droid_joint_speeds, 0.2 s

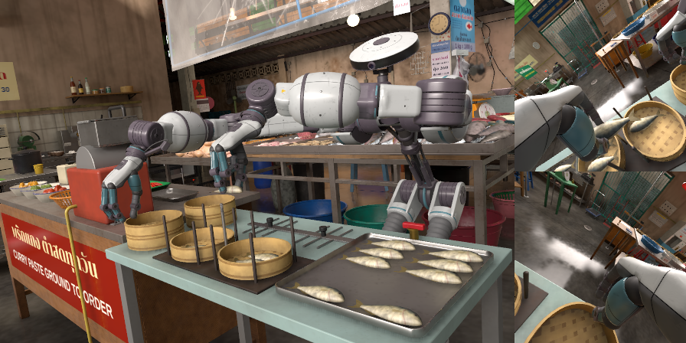R joints 126 36 -86 51 77 -59 18, 1055 -364 112, 0 0 -100, 100 -1 0, 19, tips 21 38 153, 29 77 154, 6 77 155. L joints 131 21 -85 84 54 -80 64, 924 -39 190, 11 5 -99, -99 0 -11, 16, tips 21 -33 153, 23 -83 155, 9 -55 79. Torso joints 291. Base. Camera 1598 749 379, -69 -71 -15, -70 71 -11

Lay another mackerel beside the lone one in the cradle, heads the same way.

[0.00, 0.01, 0.00, 0.02, -0.01, 0.00, 0.01, 0.84, 0.000, 0.000, 0.000, 0.000, 0.000, 0.000, 0.000, 0.000, 0.000, -0.11, -0.36, -0.10, -0.25, -0.22, 0.07, 0.14, 1.00, 0.000, 0.000, 0.000, 0.000, 0.000, 0.000, 0.000, 0.000, 0.000, 0.001, 0.000, 0.000, 0.00]
